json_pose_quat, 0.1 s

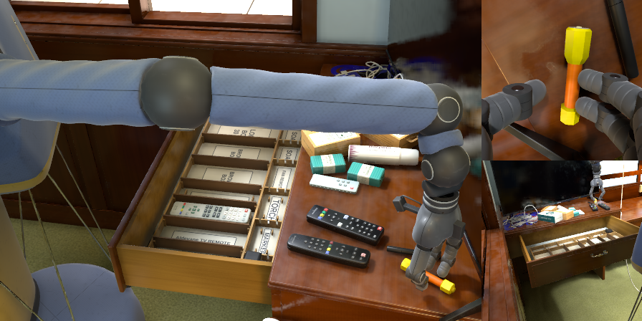R 970 -591 887, 1 -1 -100, 74 67 0, 30, tips 0 -27 177, 15 25 179, -15 26 178. Base. Camera 589 -1397 1823, 4 79 -61, 99 -9 -7
{"arm": {"position": [0.970, -0.591, 0.887], "rotation": [0.006, 0.404, 0.915, -0.004], "gripper": 0.030, "thumb": [0.000, -0.027, 0.177], "index": [0.015, 0.025, 0.179], "middle": [-0.015, 0.026, 0.178]}, "base": [0.000, 0.000, 0.000]}

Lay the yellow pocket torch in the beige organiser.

{"arm": {"position": [0.966, -0.596, 0.886], "thumb": [0.000, -0.027, 0.176]}}
